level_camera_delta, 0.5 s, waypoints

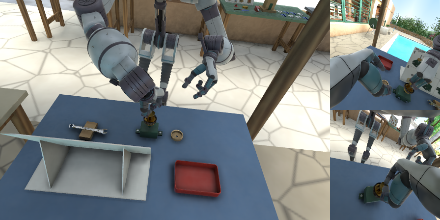R 2 578 576, 1 100 -1, 54 0 84, 1, tips 25 43 133, 27 73 137, 9 55 78. L 169 513 665, -65 64 -40, -52 1 86, 36, tips 21 -19 153, 21 -97 154, 8 -54 93. Camera 716, 7 69 72, 99 -10 0

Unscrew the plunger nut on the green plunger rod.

R497500499500583501508t500495500i499508499m500498508 L500500500500499500500t500500500i500500500m500500500
